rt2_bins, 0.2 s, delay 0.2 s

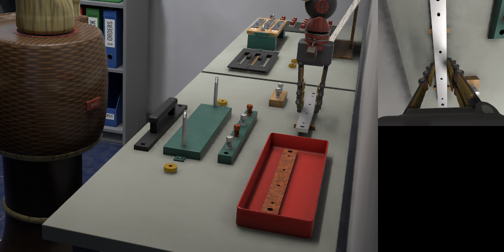R 735 285 40, 1 0 -100, -97 -23 -1, 32. Base. Camera 1203 -1258 574, -45 82 -36, 87 49 5

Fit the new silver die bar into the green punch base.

0 109 102 141 128 128 128 217 128 128 128
